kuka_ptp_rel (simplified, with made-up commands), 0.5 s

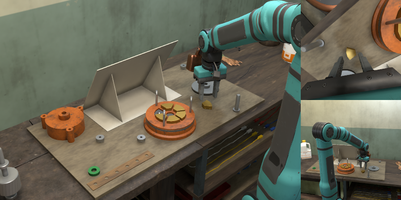R joints 23 -7 128 0 59 -1, 488 -182 65, 0 0 -100, 37 93 0, 46. Camera -311 791 841, 64 -55 -54, -65 -76 0

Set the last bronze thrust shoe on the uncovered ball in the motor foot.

PTP_REL {A1 -0.02, A2 1.59, A3 1.97, A4 -0.01, A5 -3.56, A6 0.03}
